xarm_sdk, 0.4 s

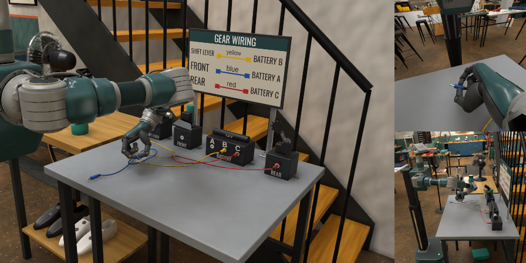R 418 -71 61, -35 -53 -77, -84 55 1, 0, tips 18 35 106, 20 55 108, 6 45 63, -10 43 56, -22 41 51. Base. Camera -341 -846 545, 77 55 -33, 59 -81 4
arm.set_servo_cartesian([417.8, -71.5, 61.3, 179.3, -39.6, -122.6])
arm.set_gripper_position(0)
arm.move_thumb(17.8, 35.1, 106.4)
arm.move_index(20.4, 55.3, 108.3)
arm.move_middle(6.3, 45.0, 62.5)
arm.move_ring(-9.6, 42.6, 56.1)
arm.move_little(-21.8, 41.3, 51.2)
base.move(0.0, 0.0, 0.0)

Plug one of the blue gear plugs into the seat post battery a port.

arm.set_servo_cartesian([473.5, -102.4, 63.3, 179.8, -39.6, -94.1])
arm.set_gripper_position(3)
arm.move_thumb(18.6, 45.1, 101.3)
arm.move_index(20.7, 46.3, 103.1)
arm.move_middle(6.3, 44.9, 62.3)
arm.move_ring(-9.7, 42.8, 56.0)
arm.move_little(-21.5, 41.3, 51.2)
base.move(-0.1, 0.0, 0.0)
